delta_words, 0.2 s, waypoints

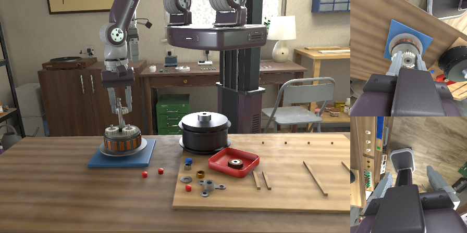R -196 165 1292, 0 100 0, -45 0 89, 94. L -179 268 893, 1 100 1, 99 -1 15, 37. Base. Camera 412, -1 32 95, 100 4 0

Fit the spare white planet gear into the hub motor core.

R right 0 L left 1 down 12 away 1 tipaway 0 close 37 B500500500
